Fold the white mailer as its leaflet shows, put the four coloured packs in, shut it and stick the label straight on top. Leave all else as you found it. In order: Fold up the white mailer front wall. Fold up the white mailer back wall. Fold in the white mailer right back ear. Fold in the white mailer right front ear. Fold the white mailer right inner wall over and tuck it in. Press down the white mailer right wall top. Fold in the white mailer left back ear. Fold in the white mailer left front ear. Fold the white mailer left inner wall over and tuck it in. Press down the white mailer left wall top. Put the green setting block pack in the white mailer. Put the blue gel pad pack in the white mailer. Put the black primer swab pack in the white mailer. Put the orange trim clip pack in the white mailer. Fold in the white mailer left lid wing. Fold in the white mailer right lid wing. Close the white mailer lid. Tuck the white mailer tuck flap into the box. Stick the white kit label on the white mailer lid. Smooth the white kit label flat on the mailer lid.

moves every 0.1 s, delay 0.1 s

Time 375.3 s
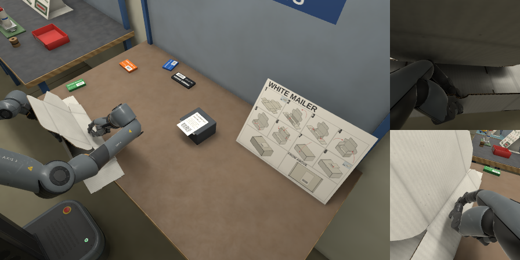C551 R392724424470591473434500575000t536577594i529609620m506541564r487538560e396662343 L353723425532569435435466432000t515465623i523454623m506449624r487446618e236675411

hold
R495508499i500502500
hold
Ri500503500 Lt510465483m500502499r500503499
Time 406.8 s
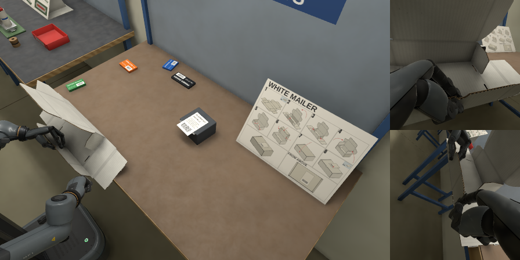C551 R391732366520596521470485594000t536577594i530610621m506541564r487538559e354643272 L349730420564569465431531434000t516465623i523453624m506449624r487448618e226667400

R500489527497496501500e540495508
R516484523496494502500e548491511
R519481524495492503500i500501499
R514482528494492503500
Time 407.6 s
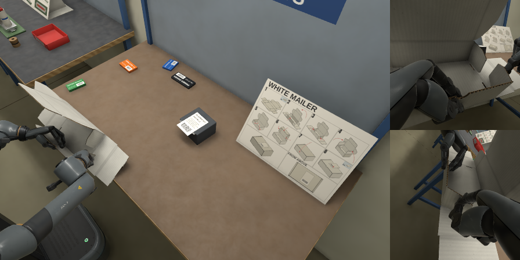C551 R390723388517598512455497589000t536577594i529609621m506541564r487538559e384640284 L349730420564568466432531434000t517465623i524452624m506449624r487449618e226667400

R476493520487502498500 Lt507466483i498525485r500501500
R476495515484505500500
R477497509483507501500i500502499
R478498505483508501500i500502499
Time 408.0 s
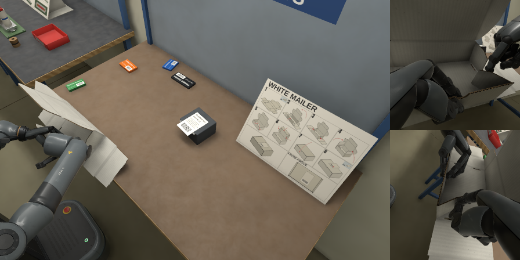C551 R380720396522597494457516589000t536577594i529609621m506541564r487538559e389649295 L349731420564569466432531434000t517465623i524452624m506449624r487448618e226667400

R481500502485507502500
R485501501488506501500i500501500
R492501500493503501500
hold
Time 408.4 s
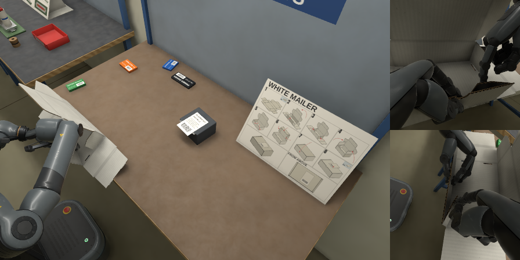C551 R372719397519594471466534588000t536577594i530611620m506541564r487538559e390657305 L349731420564569466432531434000t517465623i524452624m506449624r487448618e226667400

hold
R500500500500500500500
hold
hold
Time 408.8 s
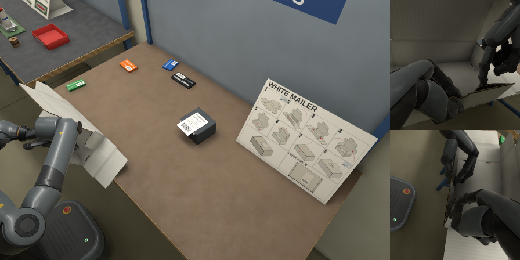C551 R371719397518593468466536587000t536577594i530611620m506541564r487538559e390658306 L349730420564569466431531434000t517465623i524452624m506449624r487448618e226667400

Ri500499501
R501500500501500500500
R506500499505498499500
R512500498510495499500i500501500
R518500496514493498500i500501499
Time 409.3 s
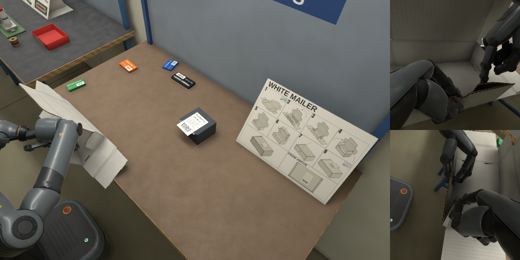C551 R373719397519594473465532588000t536577594i530611621m506541564r487538559e390657305 L349730420564569465431531434000t517465623i524452624m506449624r487448618e226667400

R520500495516492498500i500501499
R522502492517492499500i500501499
R524503488517491501500i500499500
R525505482515491502500
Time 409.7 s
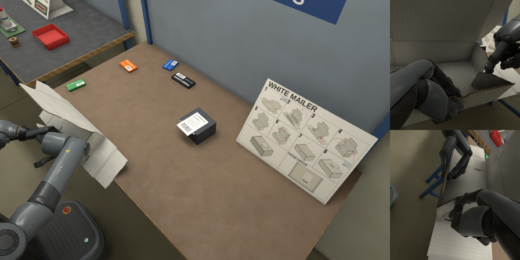C551 R382720395522597499455511589000t536577594i530612620m506541564r487538559e389648293 L349730420564569465431531434000t517465623i524452624m506449624r487448618e226667400

R526507478513492503500
R523511470513493503500e477490476
R517514460513494503500e455505471
R510516451513495502500e442512471
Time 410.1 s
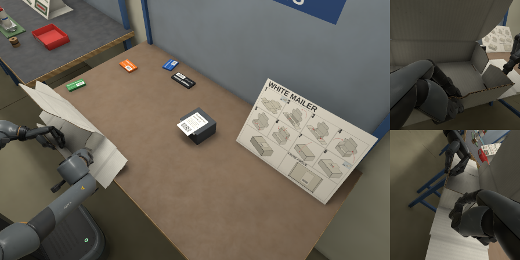C551 R392723385517596520445492583000t536577594i530610620m506541564r487538559e385638283 L349731421564569465431531434000t517465623i524452624m506449624r487448618e226667400

R505516446514495502500
R504517445514495502500
R505518446514495502500
R505514458512496502500
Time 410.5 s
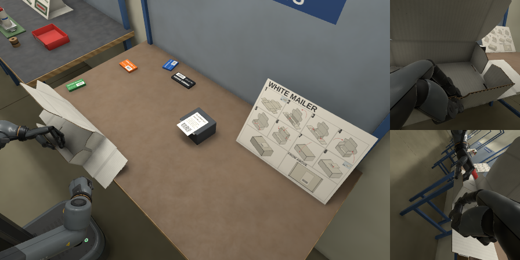C551 R395729363512591540440474575000t536577594i530610620m506541564r487538559e362642274 L349730420564569465431531434000t517465623i524452624m506449624r487448618e226667400

R502507478
R500502495502499500500
hold
hold
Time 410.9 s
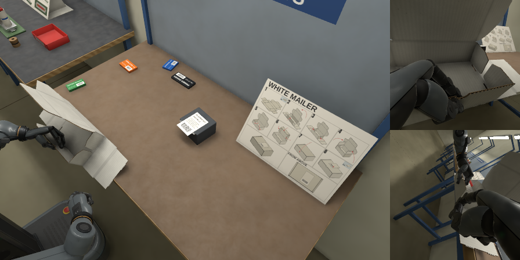C551 R396732355510587549438467571000t536577594i530610620m506541564r487538559e356645273 L349730420564569466431531434000t517465623i524452624m506449624r487448618e226667400

Rt500499502m500500501
Rt499486515i500499502m500498511r500498504
Rt494459528i500498502m500508537r501498524
Rt489432527i500496502m500537554r499524555
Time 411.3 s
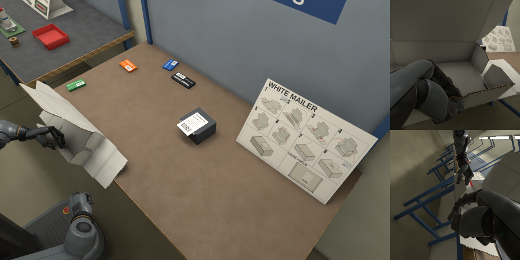C551 R396732355510587548438467571000t535569604i530611621m506538572r487536563e356645273 L349730420564569466431531434000t517465623i524452624m506449624r487448618e226667400

Rt486434514m500559544r496562555
Rt487450500i500498501m500551521r495563532
Rt491473495m500528503r496544505
Rm500515499r498519498
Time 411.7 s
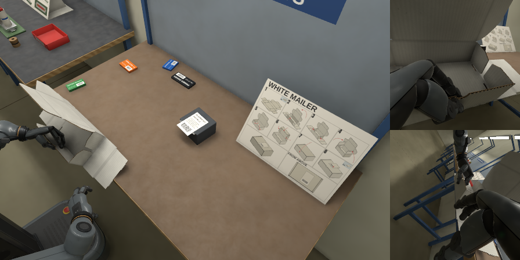C551 R396732355510587548438467571090t520495624i529607623m506596625r483594623e356645273 L349730420564569466431531434000t517465623i524452624m506449624r487448618e226667400

hold
Rm500505500
Rt500499500
hold
hold
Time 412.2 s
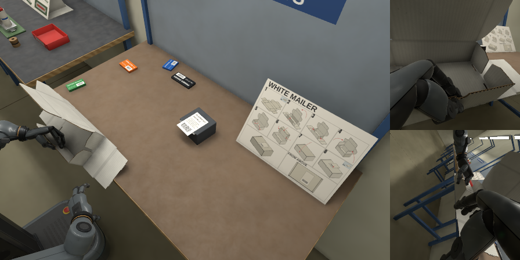C551 R396732355510587548438467571096t517487622i529606623m506607625r482606621e356645273 L349730420564569466431531434000t517465623i524452624m506449624r487448618e226667400

hold
R516512497504497502500
R532523495509495504500
R540527495511495505500
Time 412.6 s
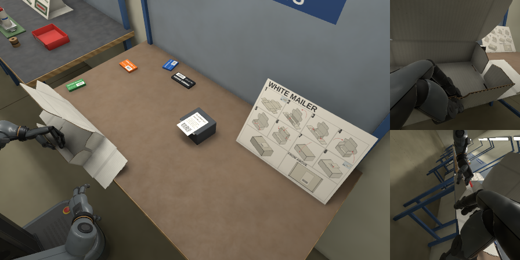C551 R398733354508586551437465569096t517487622i529606623m506607625r482606621e358647275 L349730420564569466431531434000t517465623i524452624m506449624r487448618e226667400

R538526496511495505500
R527525504510496505500
R516524513507496504500
R508523519505496504500
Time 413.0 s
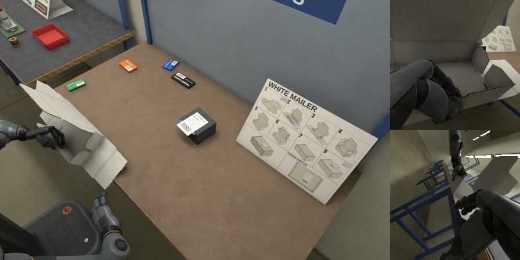C551 R413744354498576565436449557096t517487622i529606623m506607625r482606621e372661293 L349730420564569466431531434000t517465623i524452624m506449624r487448618e226667400

R504522521505497503500
R499518522504498502500
R495513521502498502500
R493509519
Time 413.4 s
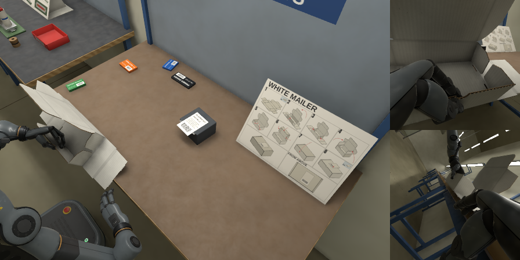C551 R414753363491570571436441549096t517487622i529606623m506607625r482606621e380669315 L349731420564569466431531434000t517465623i524452624m506449624r487448618e226667400

R492504518500499500500t500502501i500498501m500498500r500498500
R491493511502498499500t500504501i500496501m500499500
R491482502503496497500t500509503i499491503m500498501r500496500
R490474498504495495500t500522504i499486503m500493501
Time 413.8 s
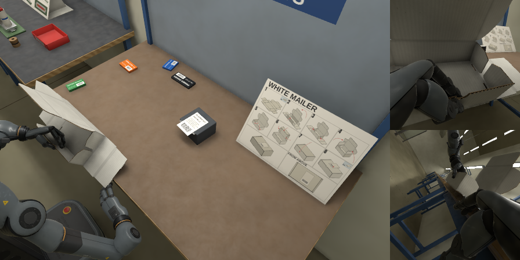C551 R411754370489568572435440547096t517489622i529604624m506605625r482604622e379671317 L349730421564569466432531434000t517465623i524452624m506449624r487448618e226667400

R489470499505494494500t500523504i499486502m500492501r500495499
R489467503506493492500t501531501i499482500m500489500
R489465508507492490500t501523500i499486499m500491500r500495500
R489465512507492490500t501521497i499489498m500492499
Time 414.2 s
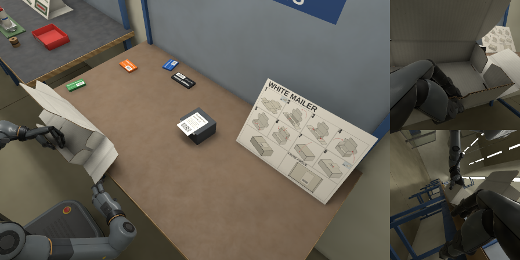C551 R406741370489565575426444537059t517515627i527584627m506596626r483598621e374666301 L349730420564568466432531434000t517465623i524452624m506449624r487448618e226667400

R489466515507493491500t499476497i501514498m500500499r500495500e492491483
R490468518506494494500e494495489
R491470521505496497500t499496498i499493499m500483500r502477499
R492473523504497500500t500506498i499489499m500482499r501485500
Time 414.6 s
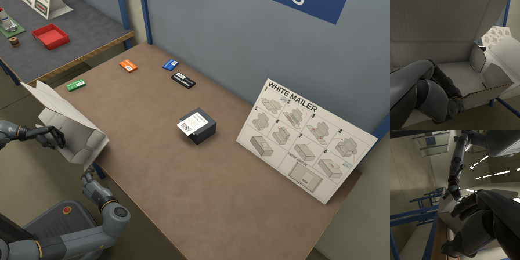C551 R402727376489559580415452524063t517510625i527588625m506591625r483593621e371661293 L349730420564568466432531434000t517465623i524452624m506448624r487448618e226667400

R492474523503497502500t500498499i500501499m500497499r500502500
R493474524503497502500m500509500r499510500
R493476522503497502500t500492500m500512500
R495485514
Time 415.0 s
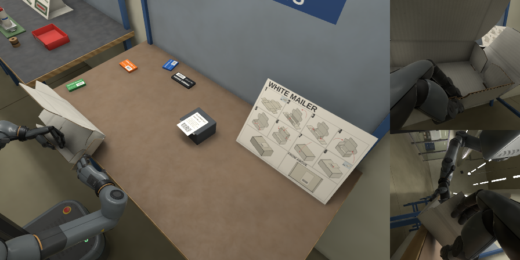C551 R398715385485555582415451518057t516510624i527585625m506582624r484585621e372660292 L349730420564569466432531434000t517465623i524452624m506449624r487448618e226667400

Rm500505500
hold
hold
R491492513501498502500
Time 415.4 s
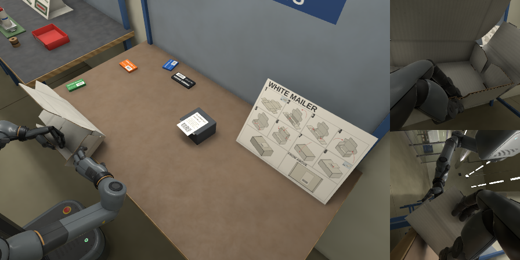C551 R397711389483554583415449516065t516506624i527587624m506588625r484587621e373660293 L349730420564569466432531434000t517465623i524452624m506449624r487448618e226667400

R482484526502496503500
R478482532502495503500
R479487531502496502500
R480495528501499500500
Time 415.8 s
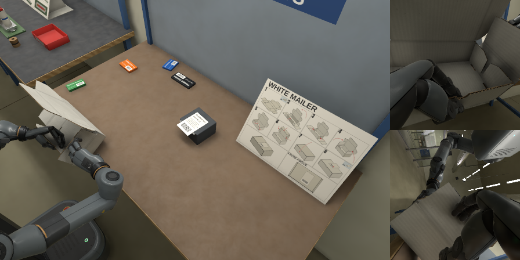C551 R390706397477551583416446510065t516506624i527587624m506589625r484587621e374662296 L349730420564569466432531434000t517465623i524452624m506449624r487448618e226667400

R481504525499502499500m500499500
R485508521496505496500m500498500
R488509518494509493500
R491510515492511491500i500502501
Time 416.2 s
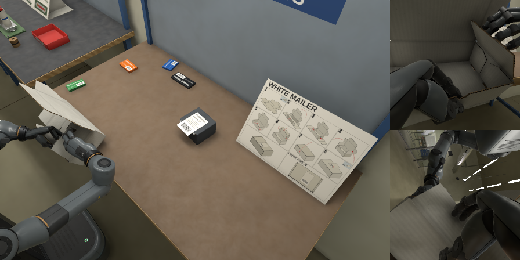C551 R383706408480553582415448513064t516506624i527586624m506588625r484587621e373665299 L349730420564569466432531434000t517465623i524452624m506449624r487448618e226667400

R494511513491512490500t500502500i500500501m500498500r500498500
R497511510491513489500t500504500i500496500m500499500
R498510507491513490500t501511500i499491500m500497500r500496500e493496492
R500508505491512490500t501523498i499485499m500494500
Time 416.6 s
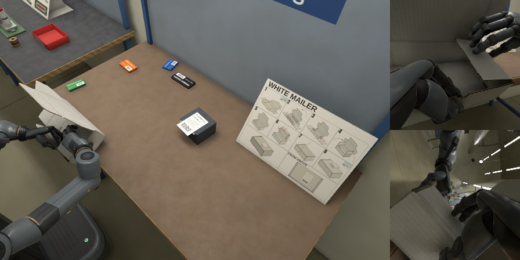C551 R380711413502565576413463533062t517508624i527586625m506587625r484586621e370664295 L349730420564568466432531434000t517465623i524452624m506449624r487448618e226667400

R502508504492511490500t502526496i499483498m500491499r500496500
R501508503493510492500t501515497i499490498m500495499r501494500
R500508503494509493500t502514497i499489498m500492499r501490500
R500508503494507494500t503511498r501490500
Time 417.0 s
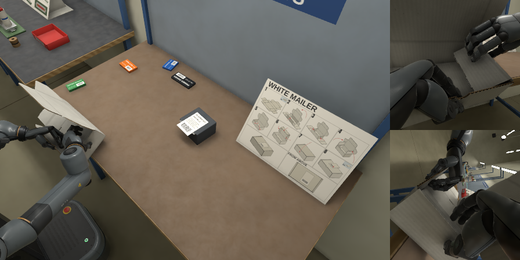C551 R382714415524571566416480551038t515523623i526575624m506579624r484581621e370661292 L349730420564569466432531434000t517465623i524452624m506449624r487448618e226667400

R501508502495506495500t504507499i499493499m500496500
R502508502496505496500t504504500i500497500
R503508502496504497500t503505500m500501500
R503507501496504497500t502507499i500498500m500499500r500499500
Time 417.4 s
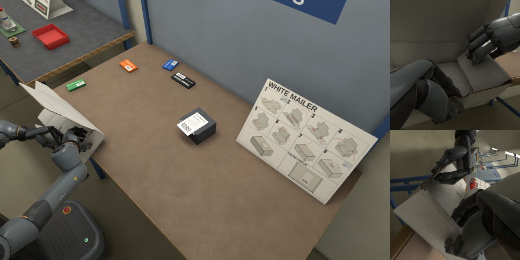C551 R383717415536573558421491561030t517525622i526569623m506573624r485571621e374659292 L349730420564568466432531434000t517465623i524452624m506449624r487448618e226667400

R503507501497503497500t501509498i500495499
R503507500497503498500t501514496i499492498m500497499
R503507500497503498500t501514496
R503506500497503498500t502517495i499490498m500493499r500496500
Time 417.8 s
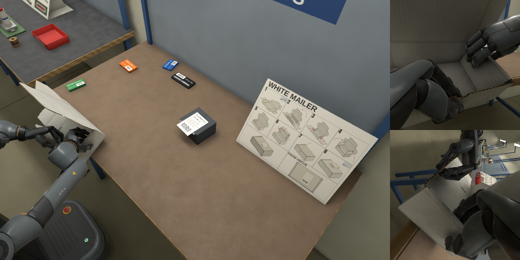C551 R384718415542574553424497565024t517529621i525567623m506572623r485570621e376658293 L349730420564568466432531434000t517465623i524452624m506449624r487448618e226667400

R502506500497502498500t503516496i499490499r500495500
R502506500t503516496i499488498m500494500r500495500
Rt503518494i499485496m500495499r500496500
Rt504521493i499484496m500495499r500496500
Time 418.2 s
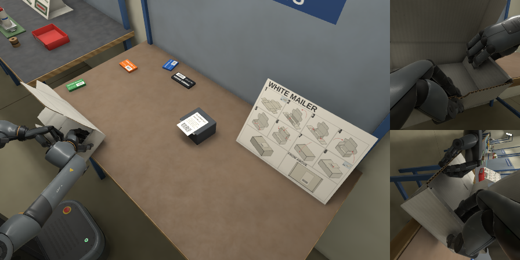C551 R384719415546573550426501568017t516532621i525566624m506566623r486566621e375659293 L349730420564568466432531434000t517465623i524452624m506449624r487448618e226667400

Rt504517495i499487497
Rt504518494i499486496
R503506500t505525490i499483494m500495498
R502505500t505527489i498481494m500493498r500495498
R502504500t505528489
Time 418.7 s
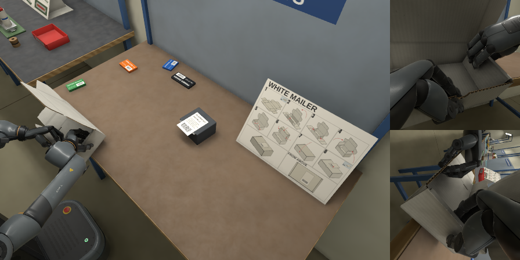C551 R384719415546574550426500568016t516532622i525565624m506564623r486563621e375659293 L349730420564568466432531434000t517465623i524452624m506449624r487448618e226667400

R502503500t505529488i498480493 Lt506466484i497526485r500500501
R502502499t506530487m500493497
R501502499t506531486i498480492
R501501500 Lt506466483r500502499
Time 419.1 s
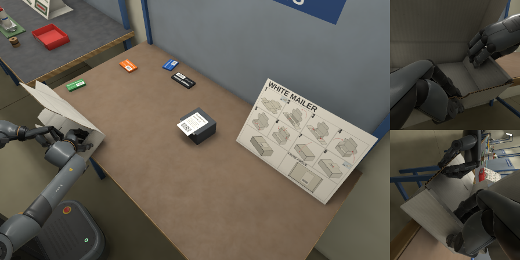C551 R384718414546574549426501568015t516532622i525564624m506563623r486561620e375659293 L349730420564568466432531434000t517465623i524452624m506449624r487448619e226667400

Rt506532485i498479492m500492497
R501501500
Rt505530487i498481493m500493497
Rt505529487
Rt504522492i499485495m500495498r500498500
hold
Rt505524490i499484494m500494497
Rt505528488i499481494m500493497r500496499
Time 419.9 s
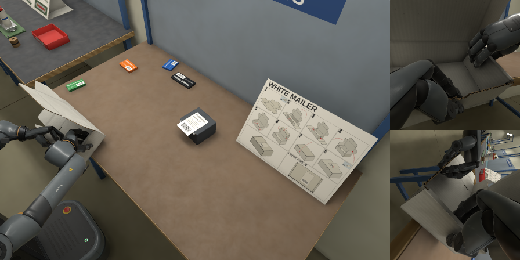C551 R384718414546574549426501567014t516533622i525564624m506563623r486561621e375658293 L349730420564568466432531434000t516465623i523453624m506449624r487448619e226667400

Rt506532485i498479492m500492496
Rt506533484m500491496r500496498
R501502501i498478491
R501503501t505531486i498480492m500492496r500496499e502500501
R501503501t505527489i499482494m500493497r500498499e502500501
R502504501t504520493i499487496m500495498e501501502
R502505502t501507498i500496499m500498499r500499500e500502502
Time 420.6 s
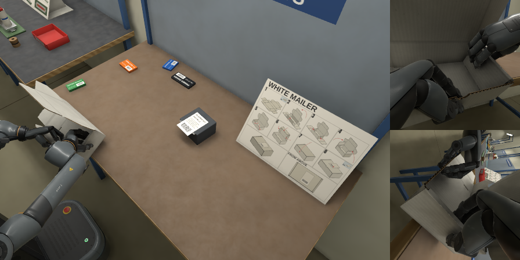C551 R384718414546574549426501567014t516532622i525563624m506563623r486561620e376658293 L349730420564568466432531434000t516465623i524453624m506449624r487448619e226667400

R502506502t500499500i500501500m500501500r500501500e500502502
Rt502513497i499494498m500500501r500499500e500502502
Rt504529490i499485495m500496499r500498499
Rt507540481i498478491m500491497r500496499
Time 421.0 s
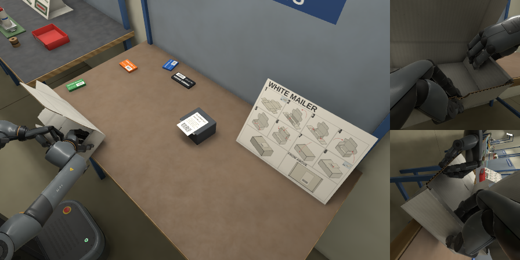C551 R384719415546574549426501567016t516531623i525564624m506564623r486561621e376659293 L349730420564568466432531434000t516465623i524453624m506449624r487448619e226667400

Ri498477491
Rm500490496r500495499
R501502501
R501501500
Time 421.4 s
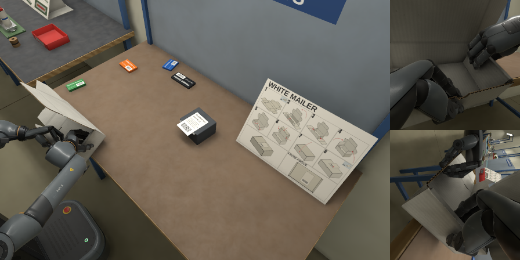C551 R384719414546574549426501567014t516533623i525564624m506563623r486561621e376659293 L349730420564568466432531434000t516465623i524453624m506449624r487448619e226667400

R500499500
R499498500
R499497500i498479492m500492497r500495498
R498497500
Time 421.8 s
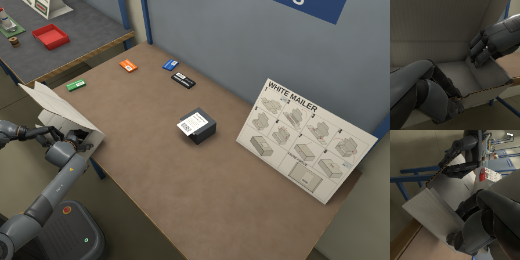C551 R384719414546574549426501567009t516535622i525560624m506560622r486559620e376658293 L349730420564568466432531434000t516465623i524453624m506449624r487448619e226667400

R498497500i499483493
Rt507534482i499484493m500493497r500495498
hold
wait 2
R497503503503497499500t506528487i499487495m500495499r500496499
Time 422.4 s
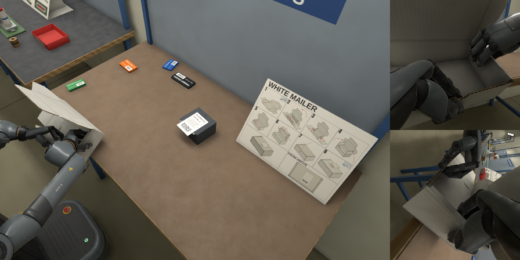C551 R384718414546574549426502567004t516539622i525558623m506559622r486559620e376658292 L349731421564568466432531434000t516465623i524453624m506449624r487448619e226667400

R498506504506494498500t505521492i499491497m500497500r500497499
R499505503505495499500t504516495i500494499m500498500
Rt504513496i500497499m500499500r500498499
Rt504511496i500498499m500500499
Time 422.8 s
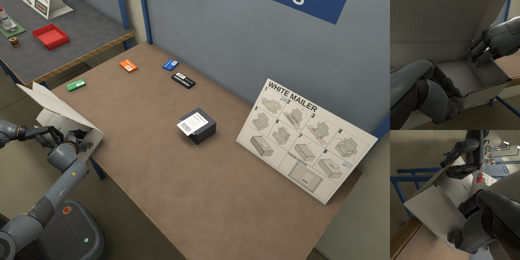C551 R384719415545570555422500563005t516537622i524558624m506559623r486559620e378657293 L348730420564568466432531434000t516465623i524452624m506449624r487449618e226667400

Rt503509497i500499499r500498500
Rt503508498i500499500r500499500
Rt503507498m500500501
Rt503507498i500500501r500498499 L503500500499501501500
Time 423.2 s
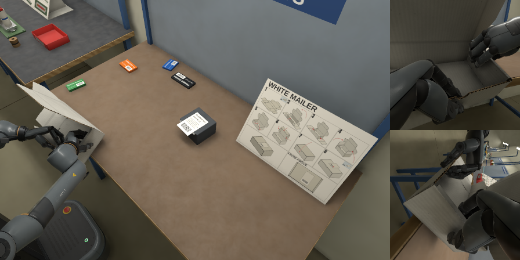C551 R384719415545570556422500563006t516537623i525559624m506560623r486560621e378657293 L348730420564568466432531434000t516465623i524452624m506449624r487449618e226667400

R501503503499498503500t503507498m500501501 L503497501497501504500
R503504504499497505500t503506498e507501506 L504494502494501507500i498526484m500501500r500502499
R504504505499496506500t502506499i500498499m500501500r500501500e506502507 L505493502492500508500m500501499r500500501
R504504505499496507500e502505507 L505493503492500508500m500501500r500502499
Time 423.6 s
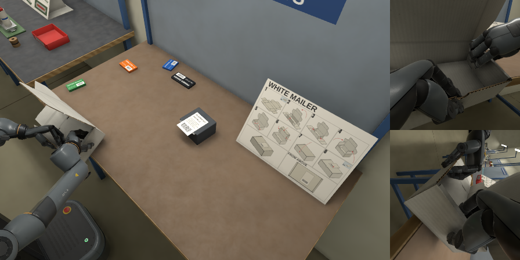C551 R385719415541572556421497561007t516536623i525559625m506561624r486559620e380657294 L349729421561570462430524433000t516465623i524452624m506449624r487450618e226667401

R504504505500496507500i500499499e500507508 L505493503492501508500
R504504505500497507500 L505493503492501509500
R504504505500497506500 L506494504491501509500
R504505505500497506500 L506494504491500509500
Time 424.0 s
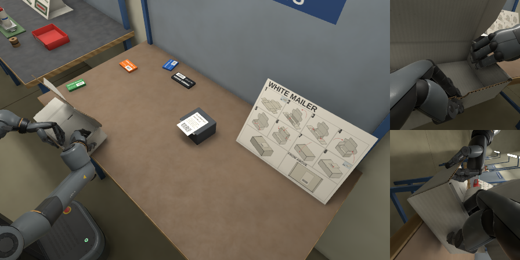C551 R386721417531576558419490557008t516536623i525559624m506561624r486560620e380659297 L349726422553571454429507430000t517465623i524453624m506449624r487450618e226668404

R504505505500497507500 L505494504492500508500
R503506505500497507500 L505495504493501508500
R502508504500497505500 L505496503494501506500
R501511504500498503500 L504498502496501504500
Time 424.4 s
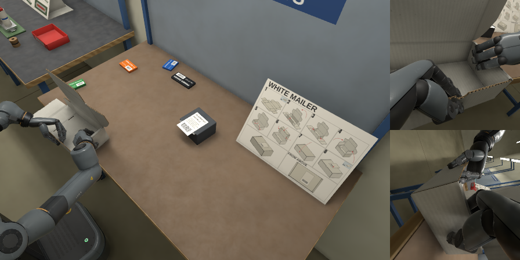C551 R388723418522578559417483554007t516536623i525559624m506561624r486561621e380661300 L351723423544571445429491430000t517465623i523453624m506450624r487451618e228670409

R499513503 L502500501498501502500
R498514502
R498514501t502506498
R498516500 L502501500
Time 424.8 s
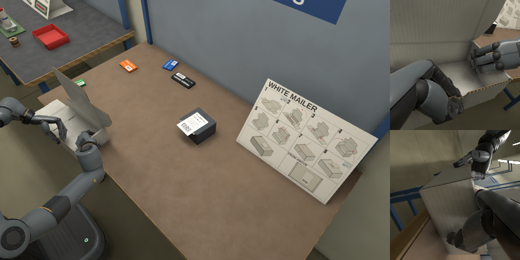C551 R389726419519578559417481553008t516536623i525559624m506561624r486561620e379663302 L351723423542570442429485431000t517465623i524453624m506450624r487451618e229671411

R499515501
R500514501
hold
hold
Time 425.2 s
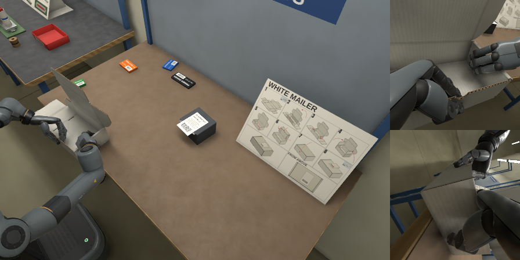C551 R388727419518579558418480553008t515535623i525558624m506561624r486560620e380664303 L351723423542570442429485431000t517465623i524453624m506450624r487451618e229671411

R500506500501500499500t501503499
R500500500500500499500t501500500
R500498501t500499500i500501500m500501500r500501500
Rt500499500i500502500m500502500r500502500
